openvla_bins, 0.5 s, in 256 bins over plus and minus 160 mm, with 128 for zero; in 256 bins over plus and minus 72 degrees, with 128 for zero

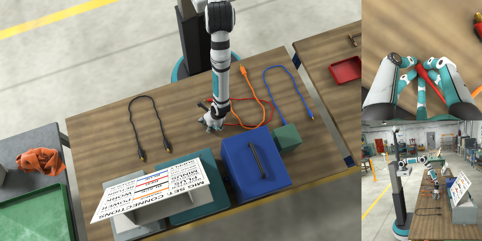R 156 18 1544, -9 32 95, 99 9 6, 36, tips 0 -31 146, 19 -6 145, 14 18 146, -14 19 145, -19 -6 145. Base. Camera 1490, -10 -32 -94

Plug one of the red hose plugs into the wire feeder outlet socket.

131 127 123 130 93 140 49 128 128 128 128 128 128 128 128 128 128 128 128 128 128 128 128 128 128
